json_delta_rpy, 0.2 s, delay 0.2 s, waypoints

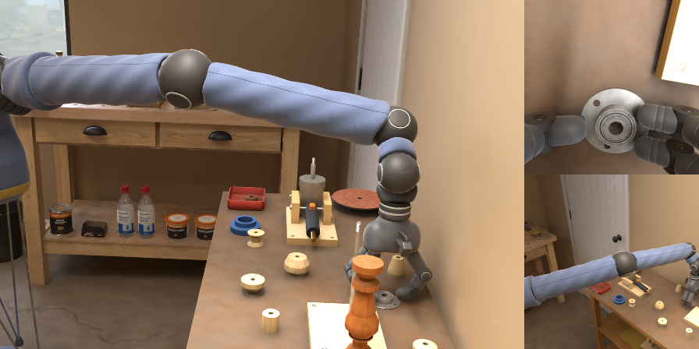R 265 -1222 868, 0 -1 -100, -67 74 0, 41, tips 0 -33 159, 15 31 160, -15 31 160. Base. Camera -795 -1696 1504, 76 57 -32, 61 -79 4

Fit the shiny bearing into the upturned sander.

{"arm": {"position": {"x": -0.2, "y": 1.2, "z": -1.5}, "rotation": {"roll": -0.2, "pitch": -0.1, "yaw": 0.0}, "thumb": {"thumb_x": 0.0, "thumb_y": 0.2, "thumb_z": 0.4}, "index": {"index_x": 0.0, "index_y": 0.0, "index_z": 0.8}, "middle": {"middle_x": 0.0, "middle_y": 0.1, "middle_z": 0.0}}}
